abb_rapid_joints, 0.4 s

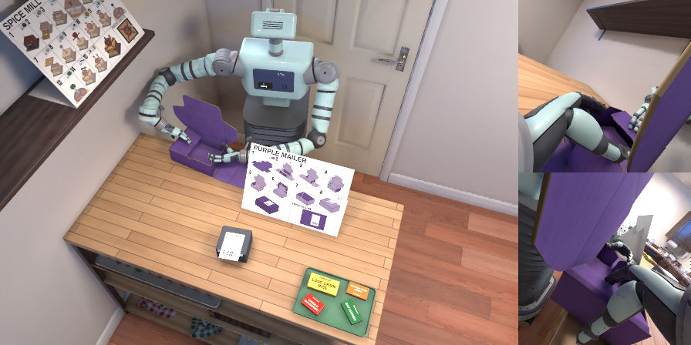R joints 2 71 8 98 149 -105 -27, 344 -401 957, -16 18 -97, 33 94 12, 81, tips 13 -10 103, 17 89 104, 4 92 105. L joints 43 7 -50 81 111 -27 19, 396 -219 970, -49 -87 -10, -86 50 -11, 71, tips 18 2 104, 18 -82 105, 4 -82 106. Torso joints 268. Base. Camera 1622 237 2446, -60 -13 -79, -17 98 -3
T_ROB_R: MoveAbsJ [2.0,71.5,8.2,98.1,149.3,-104.9,-27.1], vmax, fine, tool0;
T_ROB_R: g_MoveTo 80.6;
T_ROB_R: Set_thumb [12.5,-10.1,103.4];
T_ROB_R: Set_index [17.5,88.9,104.1];
T_ROB_R: Set_middle [3.9,92.1,104.6];
T_ROB_L: MoveAbsJ [43.2,6.6,-50.2,80.8,110.7,-27.1,19.0], vmax, fine, tool0;
T_ROB_L: g_MoveTo 71.4;
T_ROB_L: Set_thumb [18.2,1.9,104.2];
T_ROB_L: Set_index [17.9,-81.8,105.4];
T_ROB_L: Set_middle [3.8,-82.2,105.9];
Set_torso [268.0];
Set_base [0.0,0.0,0.0];

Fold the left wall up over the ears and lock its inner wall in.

T_ROB_R: MoveAbsJ [3.3,69.2,5.3,95.2,146.2,-105.9,-29.9], vmax, fine, tool0;
T_ROB_R: Set_thumb [12.6,-9.7,103.5];
T_ROB_R: Set_index [17.5,89.2,103.9];
T_ROB_R: Set_middle [3.9,90.1,105.6];
T_ROB_L: MoveAbsJ [41.9,5.5,-49.0,79.6,112.1,-28.6,16.3], vmax, fine, tool0;
T_ROB_L: g_MoveTo 72.1;
T_ROB_L: Set_thumb [5.2,3.0,102.4];
T_ROB_L: Set_index [17.8,-81.9,105.2];
T_ROB_L: Set_middle [1.7,-81.1,104.9];
